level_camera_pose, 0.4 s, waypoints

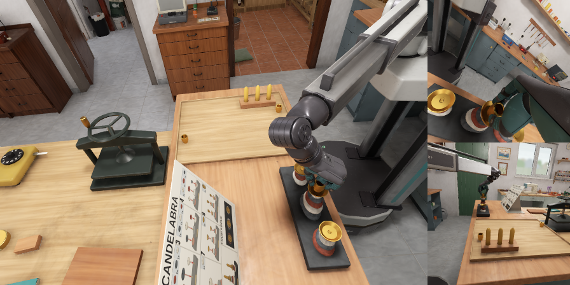R 242 563 360, 0 100 0, 99 0 -15, 20, tips 15 26 122, 23 61 122, 7 63 123, -8 29 64, -17 31 56. Base. Camera 1532, -7 72 69, 100 9 0
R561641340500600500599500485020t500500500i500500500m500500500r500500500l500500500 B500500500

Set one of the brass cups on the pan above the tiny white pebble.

R561641339500600500561500421005t502522492i499492498m499491497r500499500l500500501
